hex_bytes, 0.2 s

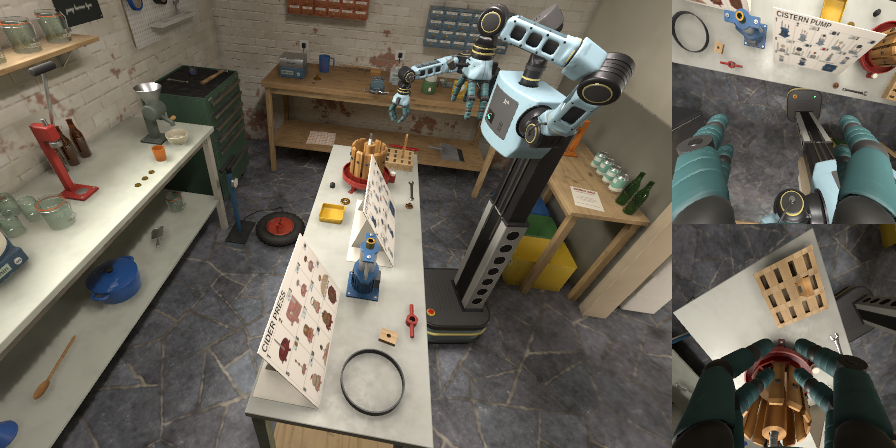R 363 735 1690, -2 100 0, 83 2 -56, 21, tips 19 -19 131, 19 19 131, -19 19 131, -19 -18 131. L 407 376 980, 0 100 0, -3 0 100, 112, tips 19 66 131, 19 -66 131, -19 -66 131, -19 66 131. Base. Camera 1022, 4 66 75, 100 -6 0

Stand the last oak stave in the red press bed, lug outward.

A0393C9237F280E604CE98008008008008008008008008008008008008007FB801800800800000800800800800800800800800800800800800800800800
